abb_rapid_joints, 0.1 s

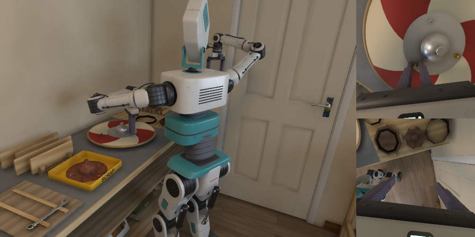R joints 16 126 -3 99 127 -98 6, 316 -478 359, 0 0 -100, 0 -100 0, 128. L joints 71 32 -82 102 -106 91 145, 439 119 45, 0 0 -100, 97 -23 0, 20. Torso joints 381. Base. Camera -810 904 684, 68 -64 -35, -67 -74 5
T_ROB_R: MoveAbsJ [15.7,125.9,-2.9,99.3,126.9,-97.8,5.9], vmax, fine, tool0;
T_ROB_R: g_MoveTo 128.0;
T_ROB_L: MoveAbsJ [71.5,32.4,-81.6,102.0,-105.8,91.3,145.1], vmax, fine, tool0;
T_ROB_L: g_MoveTo 19.8;
Set_torso [381.0];
Set_base [0.0,0.0,0.0];

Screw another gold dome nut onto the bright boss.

T_ROB_L: MoveAbsJ [71.5,32.4,-81.7,102.0,-105.8,91.3,144.9], vmax, fine, tool0;
T_ROB_L: g_MoveTo 0.0;
